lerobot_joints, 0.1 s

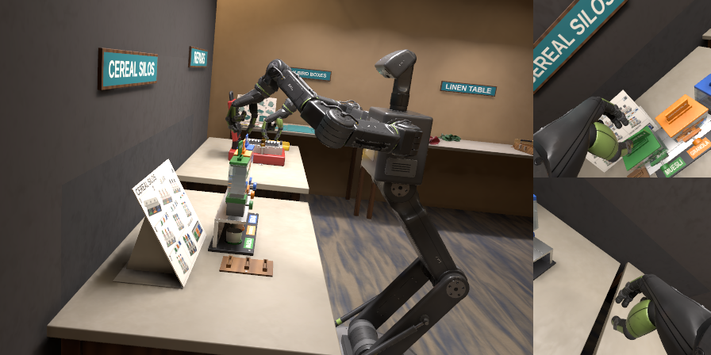R joints 100 82 -87 111 -104 71 -146, 467 -400 295, -1 0 -100, 100 -6 -1, 22, tips 15 28 124, 24 65 125, 6 66 125, -10 40 66, -22 39 60. L joints 96 40 -66 91 70 -90 40, 568 183 398, 0 -1 -100, -99 12 0, 26, tips 15 -26 125, 23 -66 126, 6 -69 125, -10 -40 66, -22 -39 59. Torso joints 423. Base. Camera 473 1771 605, 0 -97 -22, -99 -2 10
{"right_j1.pos": 100.2, "right_j2.pos": 82.3, "right_j3.pos": -87.4, "right_j4.pos": 111.2, "right_j5.pos": -104.3, "right_j6.pos": 70.5, "right_j7.pos": -145.8, "right_grip.pos": 23, "right_thumb_x.pos": 15.1, "right_thumb_y.pos": 28.0, "right_thumb_z.pos": 124.1, "right_index_x.pos": 23.8, "right_index_y.pos": 65.3, "right_index_z.pos": 125.4, "right_middle_x.pos": 6.3, "right_middle_y.pos": 65.7, "right_middle_z.pos": 125.4, "right_ring_x.pos": -10.1, "right_ring_y.pos": 39.9, "right_ring_z.pos": 66.1, "right_little_x.pos": -21.7, "right_little_y.pos": 38.6, "right_little_z.pos": 59.7, "left_j1.pos": 95.7, "left_j2.pos": 39.8, "left_j3.pos": -65.6, "left_j4.pos": 90.7, "left_j5.pos": 69.8, "left_j6.pos": -90.2, "left_j7.pos": 40.3, "left_grip.pos": 27, "left_thumb_x.pos": 14.9, "left_thumb_y.pos": -26.4, "left_thumb_z.pos": 124.5, "left_index_x.pos": 23.5, "left_index_y.pos": -65.7, "left_index_z.pos": 125.6, "left_middle_x.pos": 6.1, "left_middle_y.pos": -68.8, "left_middle_z.pos": 125.4, "left_ring_x.pos": -9.7, "left_ring_y.pos": -39.8, "left_ring_z.pos": 65.9, "left_little_x.pos": -21.6, "left_little_y.pos": -39.4, "left_little_z.pos": 59.1, "t1.pos": 422.8, "forward.pos": 0.0, "left.pos": 0.0, "turn_left.pos": 0.0}

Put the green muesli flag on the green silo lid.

{"right_j1.pos": 100.1, "right_j2.pos": 82.3, "right_j3.pos": -87.5, "right_j4.pos": 111.1, "right_j5.pos": -104.3, "right_j6.pos": 70.4, "right_j7.pos": -145.9, "right_grip.pos": 23, "right_thumb_x.pos": 15.4, "right_thumb_y.pos": 27.6, "right_thumb_z.pos": 124.3, "right_index_x.pos": 23.8, "right_index_y.pos": 65.6, "right_index_z.pos": 125.5, "right_middle_x.pos": 6.3, "right_middle_y.pos": 66.4, "right_middle_z.pos": 124.7, "right_ring_x.pos": -10.1, "right_ring_y.pos": 40.0, "right_ring_z.pos": 65.9, "right_little_x.pos": -21.5, "right_little_y.pos": 38.5, "right_little_z.pos": 59.8, "left_j1.pos": 95.6, "left_j2.pos": 39.8, "left_j3.pos": -65.5, "left_j4.pos": 90.7, "left_j5.pos": 69.9, "left_j6.pos": -90.1, "left_j7.pos": 40.4, "left_grip.pos": 21, "left_thumb_x.pos": 15.0, "left_thumb_y.pos": -29.9, "left_thumb_z.pos": 124.5, "left_index_x.pos": 23.5, "left_index_y.pos": -62.3, "left_index_z.pos": 125.6, "left_middle_x.pos": 6.1, "left_middle_y.pos": -64.5, "left_middle_z.pos": 125.3, "left_ring_x.pos": -9.7, "left_ring_y.pos": -39.8, "left_ring_z.pos": 65.5, "left_little_x.pos": -21.6, "left_little_y.pos": -38.7, "left_little_z.pos": 58.3, "t1.pos": 422.9, "forward.pos": -0.1, "left.pos": 0.0, "turn_left.pos": 0.0}
